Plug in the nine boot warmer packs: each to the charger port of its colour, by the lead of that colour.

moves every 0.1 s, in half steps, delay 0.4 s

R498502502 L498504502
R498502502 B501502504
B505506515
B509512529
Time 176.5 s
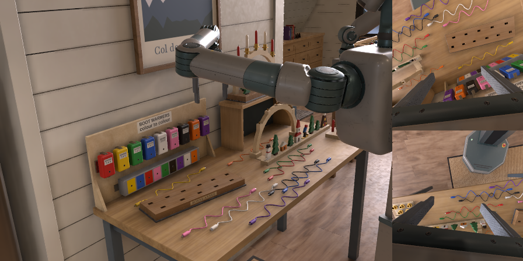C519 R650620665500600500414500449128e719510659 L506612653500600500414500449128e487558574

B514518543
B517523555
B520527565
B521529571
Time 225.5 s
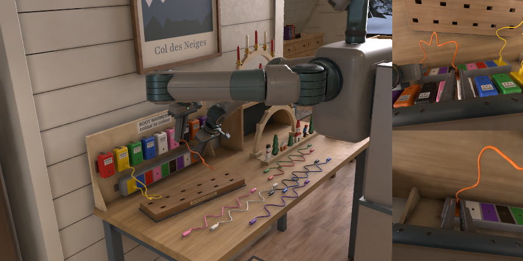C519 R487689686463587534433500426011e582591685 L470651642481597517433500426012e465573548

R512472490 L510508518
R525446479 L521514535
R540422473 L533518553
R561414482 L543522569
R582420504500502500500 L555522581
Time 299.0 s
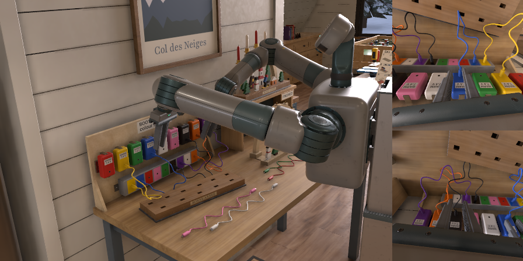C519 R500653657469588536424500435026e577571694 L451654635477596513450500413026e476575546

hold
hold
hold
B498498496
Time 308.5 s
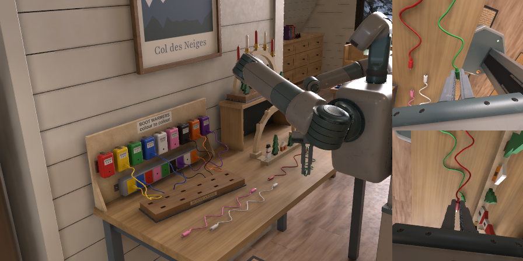C519 R631681714507599510421499561011e705592705 L599689623492597476595500468012e536577616

L493530505e499520504
hold
hold
R496502501
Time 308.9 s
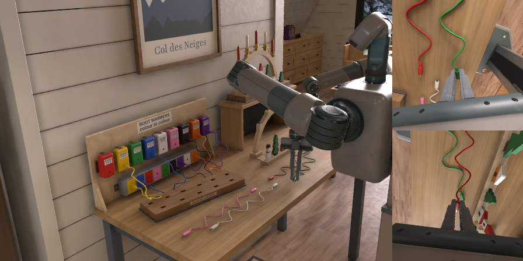C519 R631681714507599510421499561011e705592705 L589698628490597476592499461012e533584616

hold
hold
hold
L498502500500500500515
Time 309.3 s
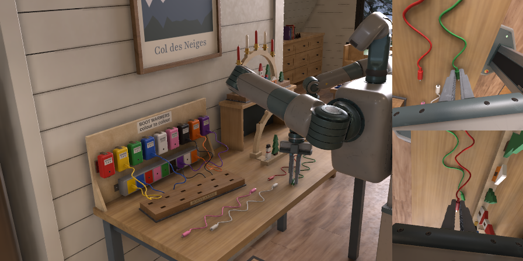C519 R631681714507599510421499561011e705592705 L589700628490597477592500460012e532586616

hold
hold
L498504502
L496500501
L495478503498502500500
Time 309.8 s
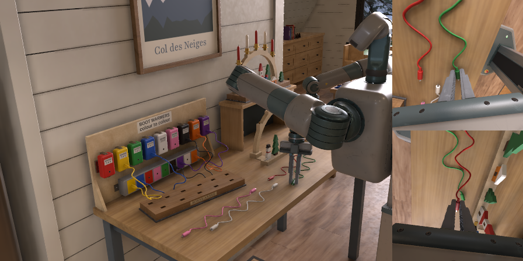C519 R631681714507599510421499561011e705592705 L589700628490597477592500460027e532586616

L489452507493506503500
L464438523487516506500
L434438541480526511500
L409444558476530513500
L398454562476532515500
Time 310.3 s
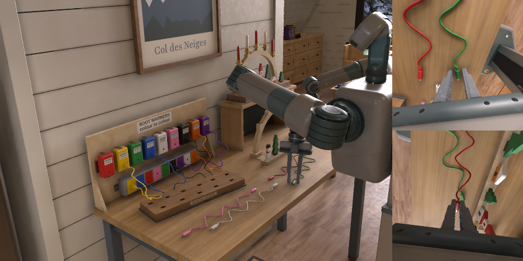C519 R631681714507599510421499561011e705592705 L589698628490597476592500460027e532584616

L412480554478528513500
L434508539482522514500e524524517
L462530523488516510500e516542516
L482538512493510507500e514538514
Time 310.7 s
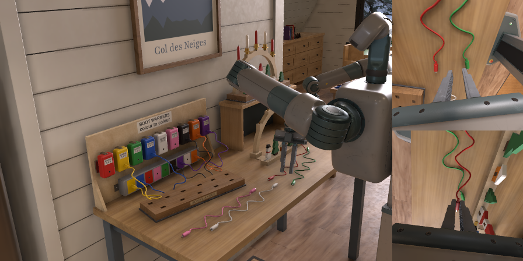C519 R631681714507599510421499561011e705592705 L578687635480593468585500447027e533581615

L493528505e507522507
L496516501e507506505
Le502494500
hold
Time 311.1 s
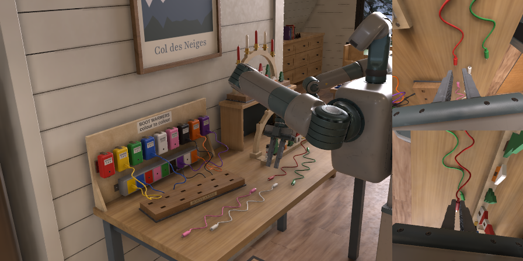C519 R631681714507599510421499561011e705592705 L568688641470587462578499437027e535588618

hold
hold
L500520500500510500500
L500534500500520500500e505520505
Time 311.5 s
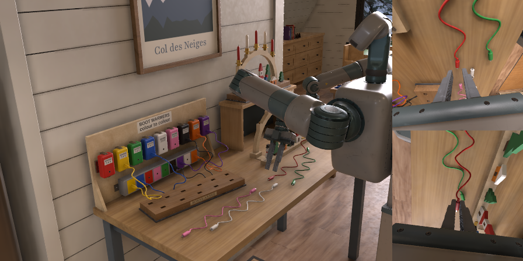C519 R631681714507599510421499561011e705592705 L567690641468587461577500436027e535590618

L500546498500522500500e501536504
L500546500500516500500e498538502
L498540500
L498532502
hold
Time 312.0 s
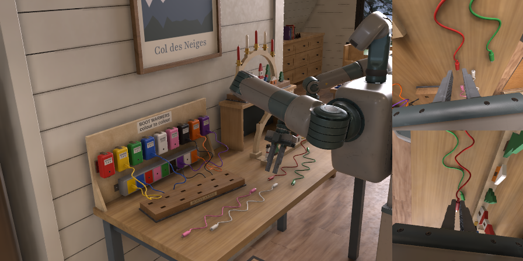C519 R631681714507599510421499561011e705592705 L568695641465587464571500430027e535594619

hold
hold
L498506500500500498474
hold
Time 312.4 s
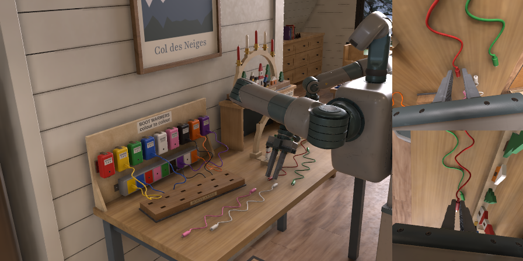C519 R631681714507599510421499561011e705592705 L568700641463586465569500427027e535599619

hold
L498506500
hold
hold
R487488508500496498500 L498484500500506500500
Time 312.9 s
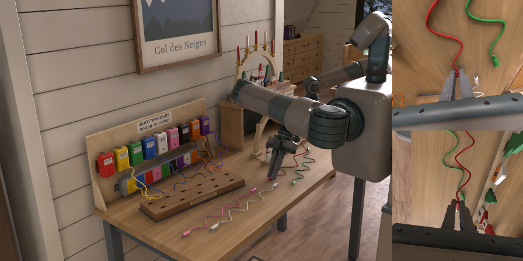C519 R631681714507599510421499561011e705592705 L568700641464587465569500427012e535599619

R475472517500492498500 L498460502500512500500
R466460524500488498500 L495438503500524500500
R466456526502486498500 L493432507500532500500
R469456522502486498500 L492434511500540500500
R471456518504484499500 L489436519500544500500
R476458513502484498500 L486438526500546500500
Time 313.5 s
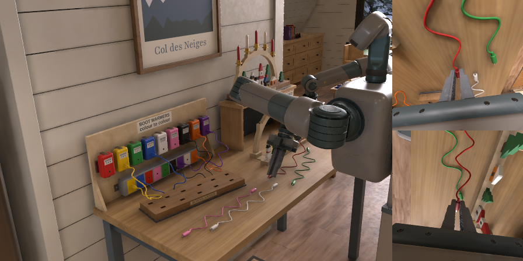C519 R628677716507599510419500558011e702590706 L568694641461587468564500423012e535595619

R481458507502482498500 L483438534500548500500
R486460502502480498500 L482440540498548500500
R486462498504480499500 L483440546498548500500
R491464493504478499500e516476490 L489442551500546500500
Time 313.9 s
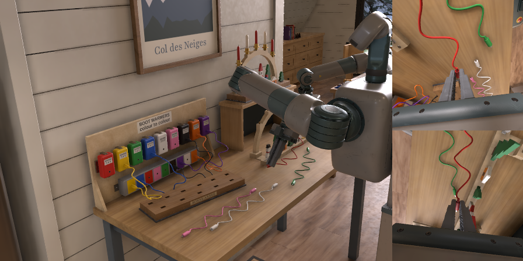C519 R624669719507599513414500550011e699587706 L566682644455587479542500409012e534585617

R493464489503478496500 L492442555500546500500
R496464485503476496500 L498442558500546500500
R496464483502476498500 L502442561500548500500
R499466480502474498500 L507442564502548500500e514446488
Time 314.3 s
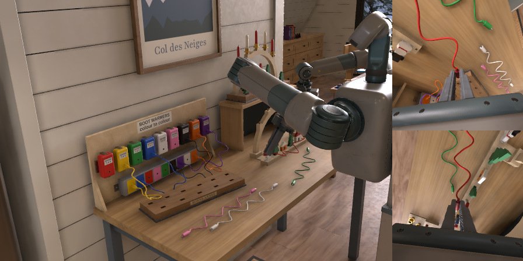C519 R622662719506599515408499540011e698584706 L564672651451587492515500401012e533576615

R499466478502474498500 L509442564502548500500
R499464476502474498500 L513442564500548500500
R497462475502474498500 L515444563500546500500
R498464473502474498500 L517448563500544500500
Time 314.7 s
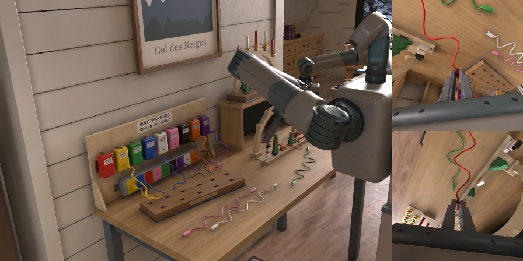C519 R622655716505598518403500526011e700581705 L564661662451587506487500401012e534570613

R499466476502476498500 L520450561502542500500
R499468478502480500500 L518456555500536500500
R499472480502484500500 L516462547500530500500
R498480484500488500500 L511472536500524500500
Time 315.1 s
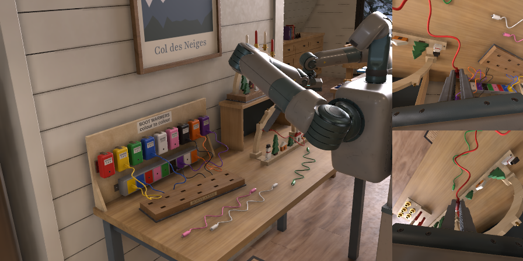C519 R622649712502598520401500510011e702579704 L567651672454587520460500408012e535564611

R498486488500492500500 L509482525502518500500
R497492493 L504490517
L501496508500504498500
hold
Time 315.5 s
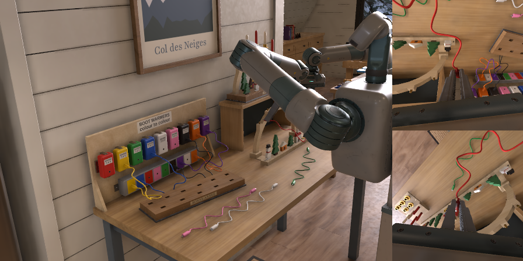C519 R622643708500598522400500500011e704577703 L571644681458586528443499418012e536562610

hold
hold
hold
hold
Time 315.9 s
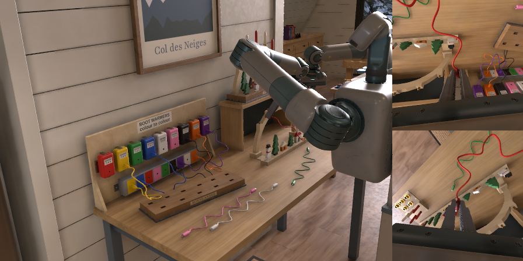C519 R622642707499598522400500498011e704577703 L571642683460586530439500420012e535561610

L496504499
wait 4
B502505507
B506513521
B510523536
B513531548
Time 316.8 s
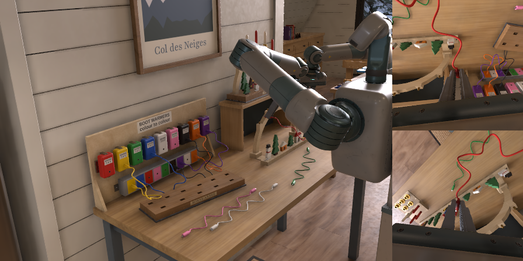C519 R622642707499598521400500498011e704577703 L571642682460587530440500420012e535561610

B516539559
B518544567
L502502500 B519547572
B521548575
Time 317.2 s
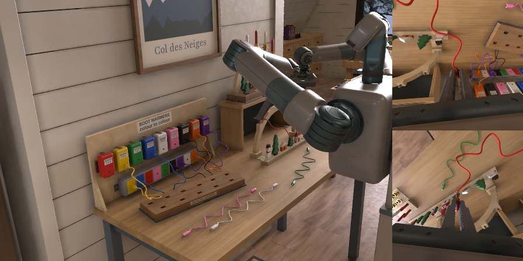C519 R599642702497598521401499488011e680576705 L550642672457586526448500415012e521561596

B521547574
B517543568
B514538559
B511531548
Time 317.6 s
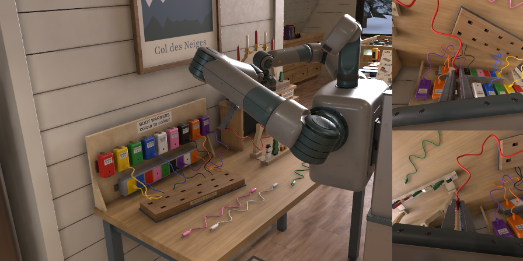C519 R546642680494598521405501468011e629577702 L505642641453587517467501406012e495561563

B508523536
R497506504500498500500 B505514522
R499506506 B502505509
hold
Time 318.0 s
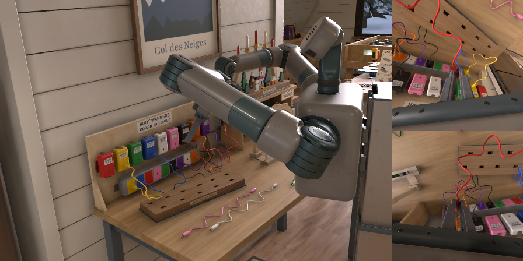C519 R509642655490598519413500452011e587578691 L476642610451587508484500401012e479561531

hold
hold
hold
hold
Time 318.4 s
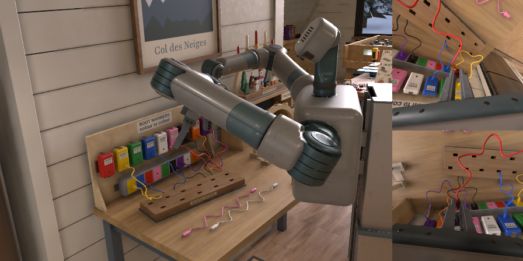C519 R501642649489598519415500447011e578578688 L470642602450587506488500401012e477561524

hold
R501504506
hold
hold
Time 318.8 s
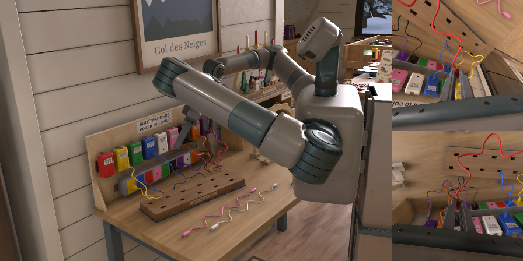C519 R501642649489598519415500447011e577577688 L470642602450587506488500401012e477561523

hold
hold
R487510504500496500500 L485508508500508500500
R477516509500492500500 L471512516500518500500
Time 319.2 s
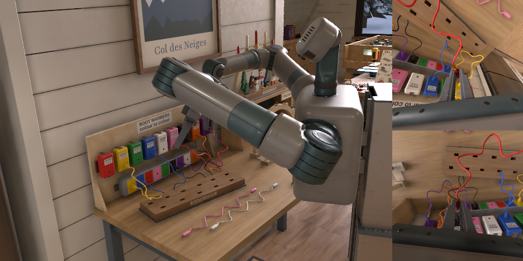C519 R502642649489598519415500447011e577577688 L470642602450587506488500401012e477561524

R462524511502486500500 L452518526500532500500
R452528513502482502500 L439522530500540500500
R444528512504478503500 L429524532500546500500
R441528514503478505500 L428524534500548500500
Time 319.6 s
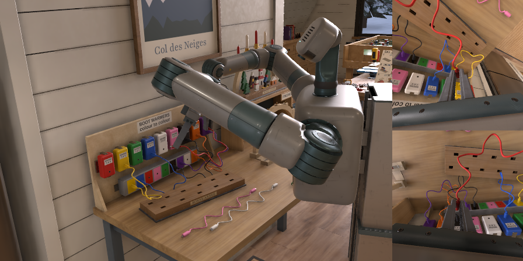C519 R500643649488598519416500446011e576578688 L468643603451587508484500401012e476562523

R443526514503478505500 L432530535500550500500
R445526515501478504500 L439538534502548500500
R447522515502480502500e473496492 L449562531502544500500
R452520511502482502500 L455586530502536502500
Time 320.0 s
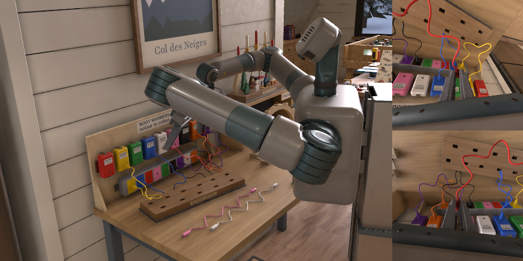C519 R491647651485597519423501436011e571579687 L457646608454587520460500408012e470567517

R466514509 L461612531500524502500
R483510506 L463624535
L469626546500504500500
L478620555
